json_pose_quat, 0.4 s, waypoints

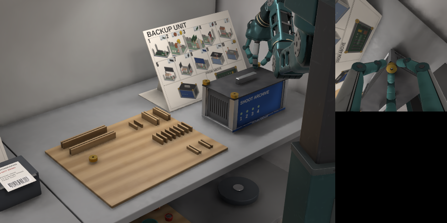R 662 -80 142, 0 0 -100, -86 -52 -1, 30, tips 0 -22 151, 20 12 152, -22 13 153. Base. Camera -926 556 816, 87 -17 -46, -19 -98 -1
{"arm": {"position": [0.662, -0.080, 0.142], "rotation": [0.002, -0.871, 0.491, -0.001], "gripper": 0.030, "thumb": [0.000, -0.022, 0.151], "index": [0.020, 0.012, 0.152], "middle": [-0.022, 0.013, 0.153]}, "base": [0.000, 0.000, 0.000]}

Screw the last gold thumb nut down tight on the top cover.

{"arm": {"position": [0.653, -0.070, 0.168], "rotation": [0.001, -0.871, 0.492, -0.001], "gripper": 0.037, "thumb": [0.000, -0.026, 0.152], "index": [0.023, 0.014, 0.153], "middle": [-0.023, 0.014, 0.152]}, "base": [0.000, 0.000, -0.001]}
